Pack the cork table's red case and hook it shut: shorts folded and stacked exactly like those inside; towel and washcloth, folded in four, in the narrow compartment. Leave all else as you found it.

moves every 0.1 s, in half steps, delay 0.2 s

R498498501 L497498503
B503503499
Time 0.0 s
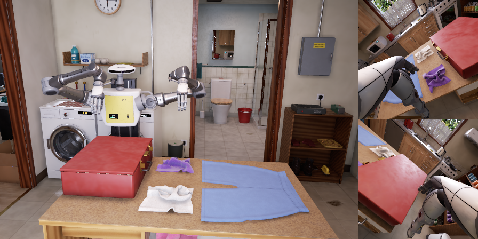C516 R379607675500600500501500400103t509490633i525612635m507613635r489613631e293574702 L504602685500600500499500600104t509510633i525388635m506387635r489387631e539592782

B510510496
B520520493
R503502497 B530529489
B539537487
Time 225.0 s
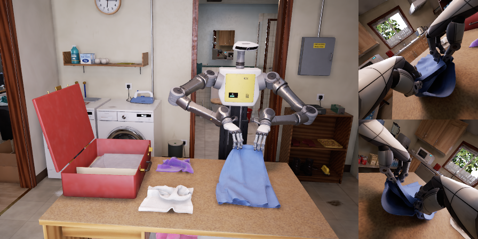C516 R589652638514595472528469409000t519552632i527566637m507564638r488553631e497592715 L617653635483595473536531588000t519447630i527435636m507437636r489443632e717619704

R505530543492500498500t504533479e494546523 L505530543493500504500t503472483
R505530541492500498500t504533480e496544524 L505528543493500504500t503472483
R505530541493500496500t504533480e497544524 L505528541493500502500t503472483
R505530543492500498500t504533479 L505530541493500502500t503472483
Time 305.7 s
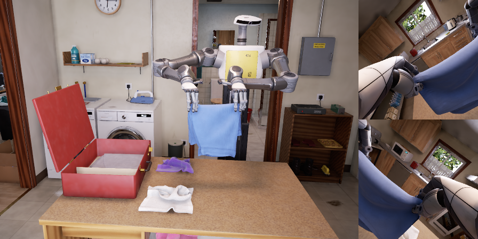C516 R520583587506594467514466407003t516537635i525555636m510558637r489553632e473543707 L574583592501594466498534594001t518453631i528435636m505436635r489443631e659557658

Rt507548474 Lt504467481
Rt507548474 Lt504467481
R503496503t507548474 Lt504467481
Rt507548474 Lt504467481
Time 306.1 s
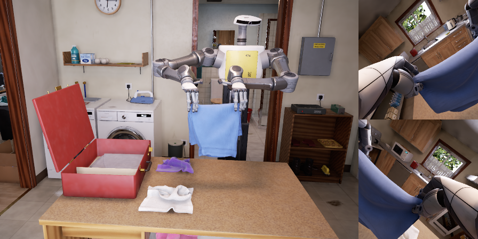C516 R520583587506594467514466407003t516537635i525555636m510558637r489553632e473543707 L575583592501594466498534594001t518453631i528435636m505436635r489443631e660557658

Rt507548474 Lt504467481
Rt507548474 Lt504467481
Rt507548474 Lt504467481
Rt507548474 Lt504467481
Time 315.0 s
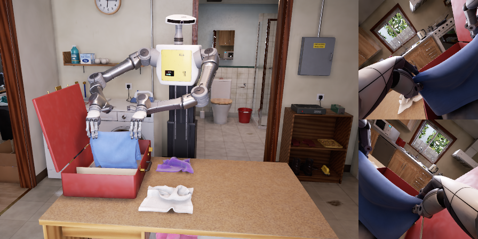C516 R388628612501595470505470405003t516537635i525555636m510558637r489553632e361570735 L442628613497595470508530595001t518453631i528435636m505436635r489443631e534581664

R502518517502500501500t507548474 L503518518t504467481
R503518518t507548474 L503518519502500499500t504467481
R503518518t507548474 L503518519t504467481
R503516519t507548474 L503518519t504467481
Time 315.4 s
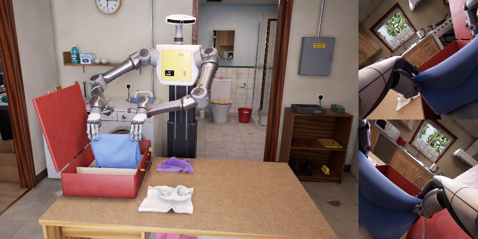C516 R387633616501596471505471405003t516537635i525555636m510558637r489553632e362573738 L442633616497596470508530595001t518453631i528435636m505436635r489443631e534583666

R502516521t507548474 L503516519t504467481
R504516524502498501500t507548474 L502514521502500501500t504467481
R504516524t507548474 L502514523t504467481
R504514524502500501500t507548474 L503516526t504467481
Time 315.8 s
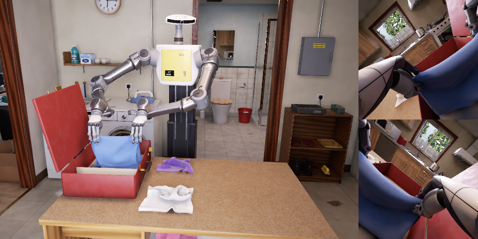C516 R387637620501596471506471404003t516537635i525555636m510558637r489553632e362576741 L442637620498596471508529595001t518453631i528435636m505436635r489443631e534586668

R504514524t507548474 L503516526502500501500t504467481
R502514523502500501500t507548474 L502514523t504467481
R502516523t507548474 L502514523502500501500t504467481
R502514523502500501500t507548474 L502516523t504467481
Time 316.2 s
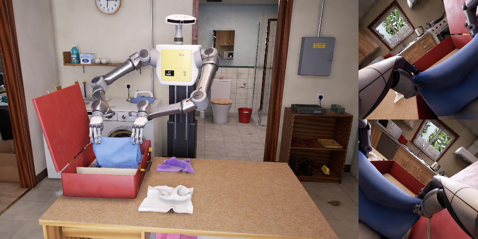C516 R388641625501596472506472404003t516537635i525555636m510558637r489553632e362578745 L442641625498596472508528596001t518453631i528435636m505436635r489443631e534589670

R502514523t507548474 L502516521502500499500t504467481e496504505
R502514523502500501500t507548474 L504514522t504467481
R504514524t507548474 L504514522t504467481
R504508516502500501500t507548474 L502508515502500501500t504467481
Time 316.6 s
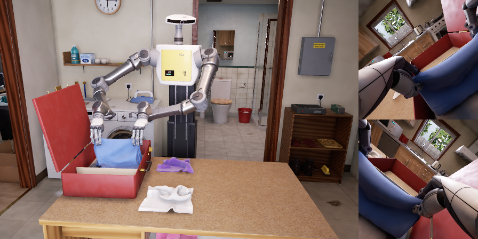C516 R387644629501596473506473404003t516537635i525555636m510558637r489553632e362579749 L442645629498596474508526596001t518453631i528435636m505436635r489443631e533590672

R502502507t507548474 L502502507t504467481
Rt507548474 Lt504467481
Rt507548474 Lt504467481
Rt507548474 Lt504467481
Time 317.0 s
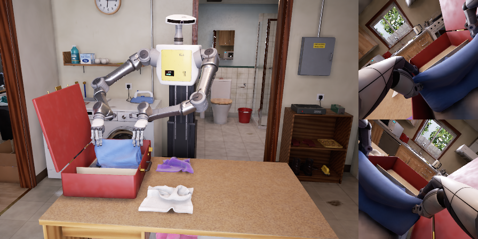C516 R387646631501597474506474404003t516537635i525555636m510558637r489553632e362580750 L442646631498597474508526596001t518453631i528435636m505436635r489443631e533591673

Rt507548474 Lt504467481
R503498505t507548474 L502500507t504467481
R503502513502500499500t507548474 L503504513502500501500t504467481
R503506519504500499500t507548474 L503508519504502501500t504467481
R504508522506500500500t507548474 L505508520504502499500t504467481
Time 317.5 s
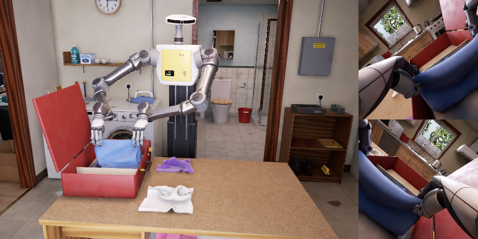C516 R387646631501597474506474404003t516537635i525555636m510558637r489553632e362580750 L442646631498597474508526596001t518453631i528435636m505436635r489443631e533591673

R504508522506500502500t507548474 L505508520504500499500t504467481
R504508522506500502500t507548474 L502508521504500499500t504467481
R504508522506500500500t507548474 L502508521506500500500t504467481
R502508521506500500500t507549474 L502508521t504467481
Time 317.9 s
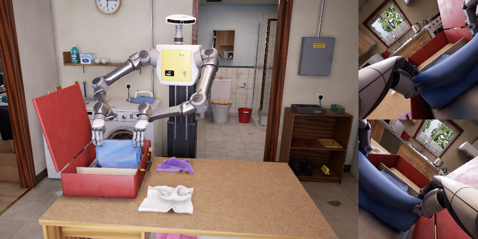C516 R388648635501597478505478403003t516537635i525555636m510558637r489553632e361579752 L442649635498597478508523597001t518453631i528435636m505437635r489443631e534594675

R502508521t507549474 L503508519504502501500t504467481
R504508522504500501500t507549474 L504508522504502499500t504467481e499500502
R505508520506500502500t507549474 L505508520506500500500t504467481
R505508520506500500500t507549474 L503508519506500500500t504467481
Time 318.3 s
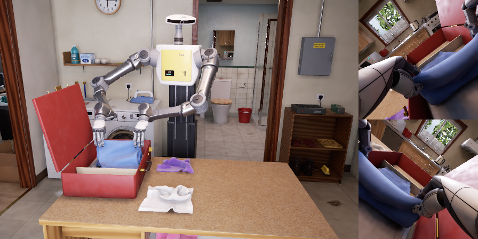C516 R388651640501598481505481402003t516537635i525555636m510558637r489553632e360578754 L442651640498598481509519598001t518453631i528435636m505437635r489443631e534595676

R503508519506500500500t507549474 L503508519t504467481
R503506519t507549474 L503506518504500501500t504467481
R503506518504500501500t507549474 L503506518504500499500t504467481
R503506518504500501500t507549474 L504508516504500499500t504467481
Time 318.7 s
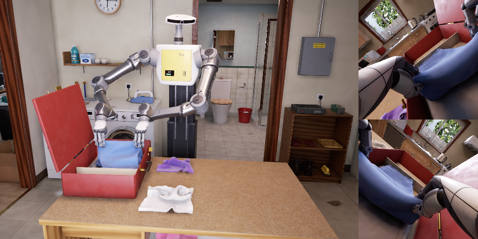C516 R388653644501599485505485401003t516537635i525555636m510558637r489553632e359577755 L442653644498599484509516598001t518453631i528435636m505437635r489443631e534596677

R502504515504500501500t507549474e495492496 L502506515504502499500t504467481
R502504515504500499500t507549474e495490496 L503506513t504467481
R502504515504500499500t507549474e497492497 L503504513504500501500t504467481
R502506515504500501500t507549474e498496499 L502506515504500501500t504467481
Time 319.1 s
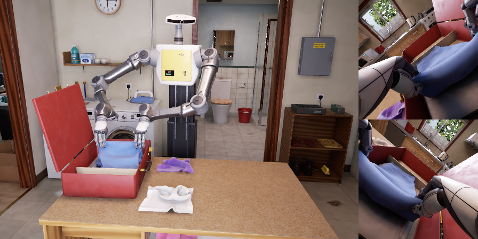C516 R388654647501599487505487401003t516537635i525555636m510558637r489553632e358576756 L442655647499599487510513599001t518453631i528436636m505437635r489443631e534597678

R502506515504500501500t507549474e498498499 L504506516504500499500t504467481
R504504516504500501500t507549474e498496499 L504506516504500499500t504467481
R504504516504500501500t507549474e498496499 L502504515t504467481
R504504516504500501500t507549474e498496499 L502506515504500501500t504467481
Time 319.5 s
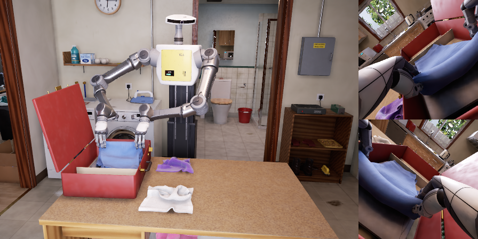C516 R388656649501599490505490401003t516537635i525555636m510558637r489553632e358576757 L442656649499599489510511599001t518453632i528436636m505437635r489443631e534598679

R502506515504500499500t507549474e498496499 L502506515504500499500t504467481
R502504515504500499500t507549474e498496499 L502506515504502499500t504467481
R502506517504502501500t507549474e498496499 L502504515504502499500t504467481
R503506518504502501500t507549474e498496499 L504506516t504467481
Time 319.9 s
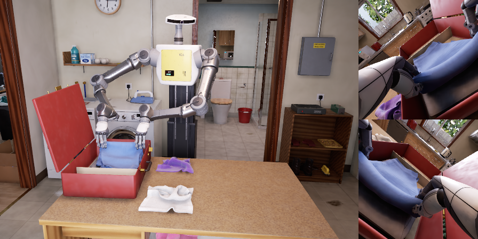C516 R388658653501600493505493400003t516537635i525555636m510558637r489553632e358575758 L443658652499600492510508599001t518453632i528436636m505437635r489443631e534599681

R504504516504500501500t507549474e498496499 L502504515504500501500t504467481
R502504515504500501500t507549474 L502506515504500501500t504467481r500501500
R501504513504500501500t507549474 L503504513t504467481
R502502509t507549474 L502502509502500501500t504467481
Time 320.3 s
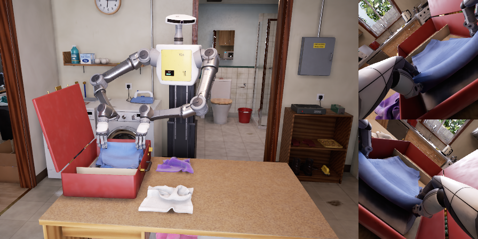C516 R389659656500600495504495400003t516537635i525555636m510558637r489553632e357575759 L443659655499600495510505599001t518453632i528436636m505437635r489443631e535600682

Rt507549474 Lt504467481
Rt507549474 Lt504467481
Rt507549474 Lt504467481
Rt507549474 Lt504467481
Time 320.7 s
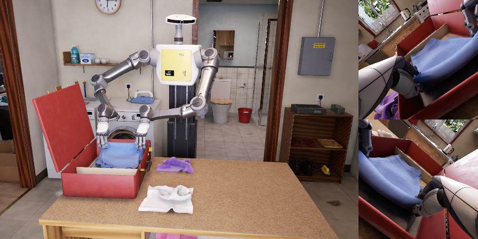C516 R388660657500600497504497400003t516537635i525555636m510558637r489553632e357575759 L442660656499600496510504599001t518453632i528436636m505437635r489444631e534600682

Rt507549474 Lt504467481
Rt506546477i494475488m495484492r500499499 Lt503472486i493523491m501512495
Rt504532487i497486493m496490494r500503499 Lt502479491i494519493m501510496
Rt502514496i499498498m499497497r500505499 L504496501t501481492i497518494m500508497r500499500
Rt500502499i500509501m502504499r500509500 Lt500490497i500513496m500505498r500497500
R502496501t501505499i498501499m500499499r500505500 Lt499504501i499504498m500501499r500493500
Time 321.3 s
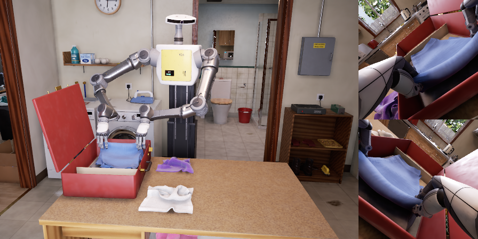C516 R388660657500600497504497400004t516538635i527558636m506559637r489555631e357575759 L443660656499600496510504599001t518453632i525435636m506437636r489444631e535600682

Rt500501499i498502498m500502499r500505500 Lt498509502i499501499m500499500r500493500
Rt501503499i499500498m500500499r500502500 L502498501501500498500t499508501m500499499
Rt500499498i499504498m500504498r500505500 Lt499508501i500499500m500497500r500497500
Rt500501499i500502499m500501499r500502500 L502496501i500499500r500498500
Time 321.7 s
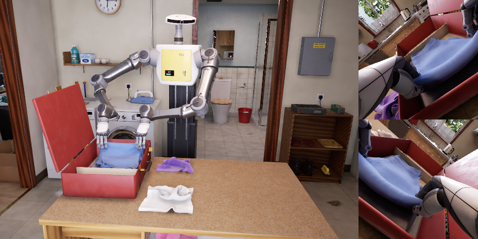C516 R388660657500600497504497400008t516538635i525562635m507562636r489562631e357575759 L443660656499600496510504599008t517461634i525436636m506437636r489437631e535600682

Rt500497499i500504499m500504499r500504500 Lt499505500i500497500m500497500r500497500
R502496501t499496500i500503501m500504500r500504500 Lt500501500r500497500
Rt499495499i500503501m500504500r500504500 Li500497500m500497500r500497500
Rt499494500i500503501m500504501r500504500 L504496501t500500499i500498500r500497500
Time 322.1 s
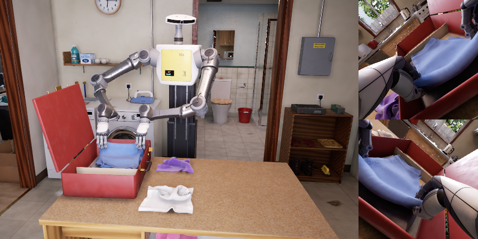C516 R388660657500600497504497400013t516536634i524567634m507566634r489566631e357575759 L443660656500600497510503599018t515468635i525434636m506433635r488433631e534600682

R502496501r500503500 L502496499t500502500i500497500m500497500r500497500
R502494499t499496501i501504501m500504501r500504500 L502496499t500501500
R503494497 L501496498t499503500i500496500m500496500r500496500
R503494497t500498500i500504500m500503500r500504500 L502494499t500502500i500498500m500498500r500498500
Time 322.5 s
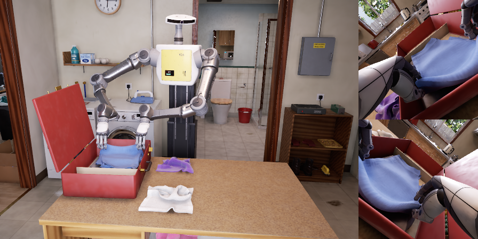C516 R388659656500600497504497400026t515529634i525571635m507572635r488572631e357574759 L443659656500600497510503599023t515469635i525430636m506430635r488429631e534600682

Rt500498500m500502500 L503494497t499504500i500496500m500496500r500496500
R501496498t500499500 L503494497t500501500i500498500m500499500r500499500
R501494496t500497500i500503500m500503500r500503500 L501496496t499504500i500496500m500496500r500496500
L501496498t500501500i500499500m500499500r500499500
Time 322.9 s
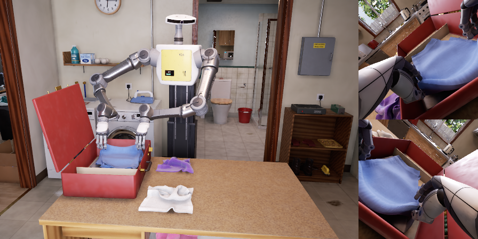C516 R388659656500600497504497400032t515526634i525575635m507575636r488575631e357574758 L443659655500600497510503599031t515473635i525426636m506426635r488425631e534600681

R502496499t499496500i500504500m500504500r500504500 L501494498t499504500i500496500m500496500r500496500
R502492501t500498500i500502500m500502500r500502500 L502490499t500501500i500499500m500499500r500499500
R502482501t500497500i500503500m500503500r500503500 L504484501t499504500i500496500m500496500r500496500e499492489
R503476503 L503478503t500501500i500499500m500499500r500499500
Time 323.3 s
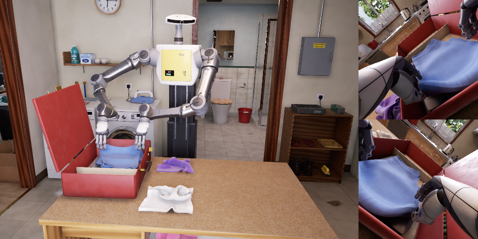C516 R388658655500600497504497400039t514523634i525578635m507578636r488579631e357574757 L442658654500600497510503599037t514476635i525423636m506423635r488422631e534599681

R503474503t500498500i500503500m500503500r500502500 L503474503t499503500i500496500m500496500r500496500
R503474503t500498500r500502500 L503474503t500501500i500499500m500499500r500499500
R503474503i500502500 L503476503t500503500i500497500m500497500r500497500
R503468503 L503470503
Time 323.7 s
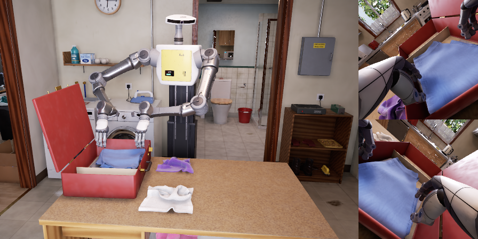C516 R388653655500600497504497400045t514520634i525582636m507582636r488582631e355571758 L443653654500600496510504599043t514479635i525419636m506419635r488419632e535598679

R504458501t500499500 L504458501
R502448501 L504448501e496482484
R504444501 L502446501e497480482
R503444503 L502446501e494482484
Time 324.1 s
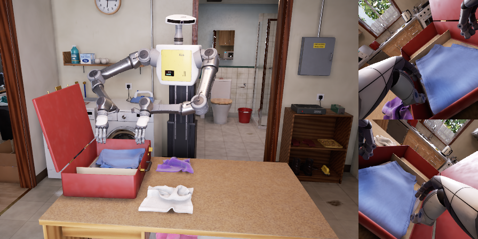C516 R388647655500600497504497400047t513519634i525583636m507582636r488583631e354567758 L443647654500600497510503599047t513481635i525418636m506418635r488417631e535597678

R506446502 L503446503e495486486
R504454501 L504454501
R504474501 L504474501
hold
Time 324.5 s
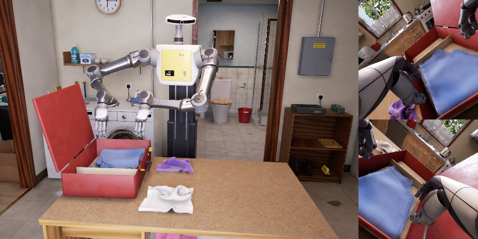C516 R389635655500600497504497400047t513519634i525583636m507582636r488583631e350558758 L443635654500600496510504599047t513481635i525418636m506418635r488417631e535593674

hold
hold
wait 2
B501505501
B502516504
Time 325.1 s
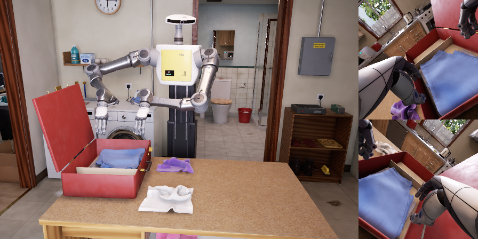C516 R389635655500600497504497400047t513519634i525583636m507582636r488583631e350558758 L443635654500600497510503599047t513481635i525418636m506418635r488417631e535593674

R504496501500500500500 B504529507
B505541511
R513494497 B507551514
B507560516
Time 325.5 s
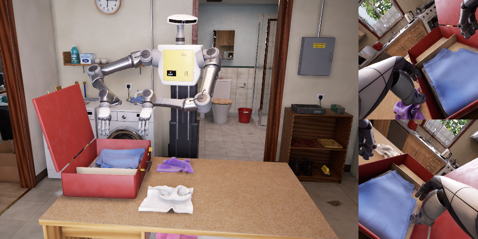C516 R400635650501600497506497400047t513519634i525583636m507582636r488583631e360558751 L454635650501600496508504600047t513481635i525418636m506418635r488417631e547593671

B508565516
B508567517
B509567518
B508566517
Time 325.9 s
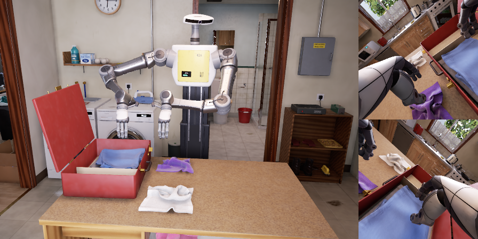C516 R427635638500600497510497401047t513519634i525583636m507582636r488583631e379558740 L482635640500600497504503600047t513481635i525418636m506418635r488417631e568593666

B508561516
B507553514
B506543512
B504533509
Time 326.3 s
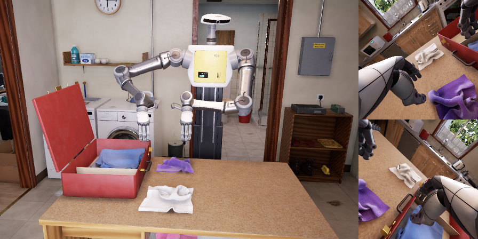C516 R462634624500600497515497401047t513519634i525583636m507582636r488583631e412557723 L516635630500600497499503600047t513481635i525418636m506418635r488417631e604593660

B502520505
B502508502
B509503500
B521504500
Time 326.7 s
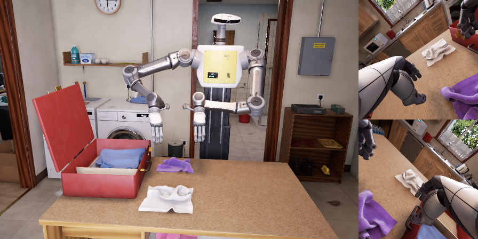C516 R474634621500600497517497401047t513519634i525583636m507582636r488583631e421557718 L528635627500600497497503600047t513481635i525418636m506418635r488417631e615593658

B533507500
B541510500
B546511500
B547511500
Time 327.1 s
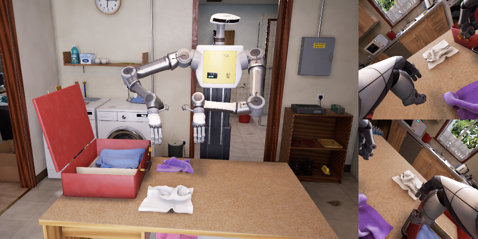C516 R474635609501600497517496401047t513519634i525583636m507582636r488583631e423558705 L528635615501600496497504600047t513481635i525418636m506418635r488417631e617593646

B542510500
B533508500
B522505500
hold
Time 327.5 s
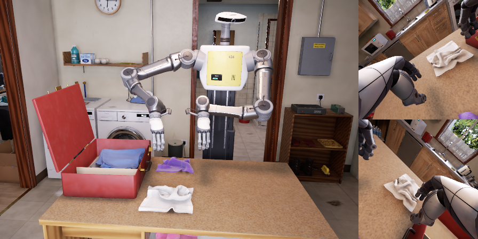C516 R477635592501600497517497401047t513519634i525583636m507582636r488583631e425557691 L531635598500600497497503600047t513481635i525418636m506418635r488417631e619593632

hold
hold
hold
hold
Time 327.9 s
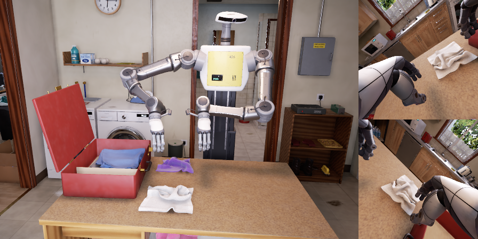C516 R477634590501600497517497401047t513519634i525583636m507582636r488583631e426557686 L531634596500600496497504600047t513481635i525418636m506418635r488417631e619593627

hold
hold
hold
hold
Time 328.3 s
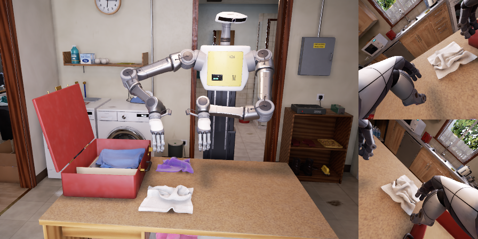C516 R477635588501600497517497401047t513519634i525583636m507582636r488583631e426558686 L531635595500600497497503600047t513481635i525418636m506418635r488417631e620593626

hold
R504496499 L502496501500502500500t500499500i500501500m500501500r500501500
R510488480500492500500 L500488492500512500500t500500499i500500499m500500499r501500500
R517476461502486501500i500499500 L500478484500522500500m500500499
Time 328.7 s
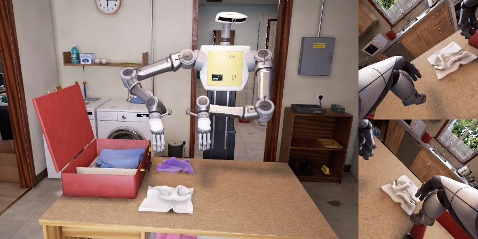C516 R477635589501600497517497401047t513519634i525583636m507582636r488583631e426557686 L531635595500600497497503600047t513481635i525418636m506418635r488417631e620593626

R520470450502482501500 L501472480500528500500m500499500
R523468448501482502500t500501500 L499468481499530502500i500499500
R520468450499480502500 L498468483499530502500t500496500i500502500m500501500r499500500
R520468450500480500500m500499500r500499500 L498468483499528502500t500499500i500500501m500501500r499501500
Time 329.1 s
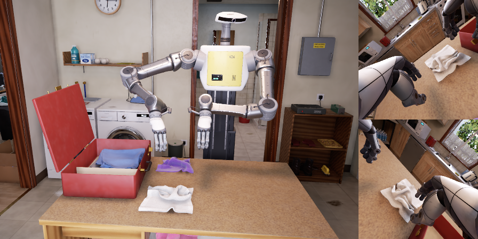C516 R480631581501600498526498404046t513519634i525582636m507582636r488583631e427555679 L531631592500600496513503599047t513481634i525418635m506417635r489417631e623590623

R520468451500482500500 L498470483500528500500t500498500e523464471
R520468450502482501500i500499500 L499470481500530500500t500501500i500501500
R522468450502482501500 L499470481502530501500i500501500
R523468448500482500500 L500470479501528502500i500501500m500501500
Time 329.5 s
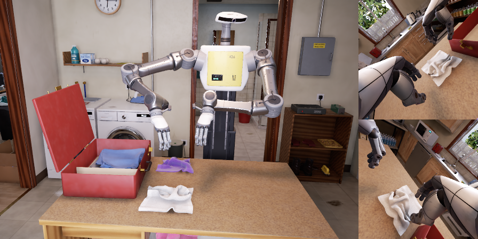C516 R484625570500600498539498408045t514520634i525582636m507581636r488582631e430549668 L530625588499600496533504594044t514479634i525418636m506418635r488418631e628584618

R522470450499482502500t500501500 L499470481499528502500
R520470451499480502500r500499500 L498470483499528502500
R521470454502480501500 L497470482500530500500t500497500i500502500
R523470454502482501500 L495472482500530500500t500500501i500501500
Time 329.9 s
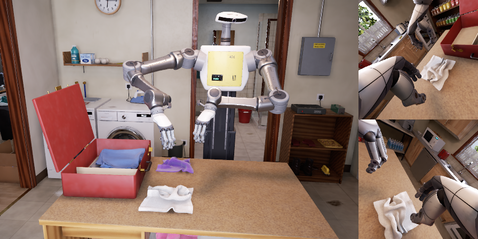C516 R488619559500600499551499414044t514520634i525581636m507581636r488582631e434544657 L529619583498600497552504585044t514479634i525419636m506419635r488418631e632577613

R529474456499482502500 L493474481499530502500
R530476459499480502500e539490449 L492478483501530502500t500501500i500499500e509462482
R533478462500480500500e544494448 L489478487501530502500e503460482
R535478462500480500500 L487478486499530502500e498460483
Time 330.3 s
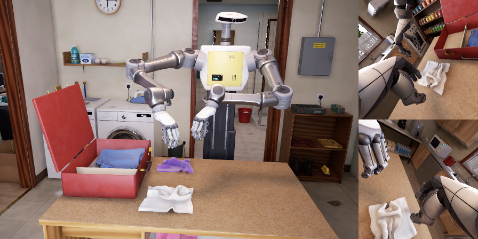C516 R493614548500600500564500423044t514520634i525581636m507581636r488581631e442539645 L527614579498600498571504570043t514479634i525420636m506419635r488418631e636568608

R535480464500480500500 L487480486499532502500
R535480464498478499500 L485480486499532502500
R535478462498478501500 L485480486499530502500
R535480464499480502500 L487482486500530500500
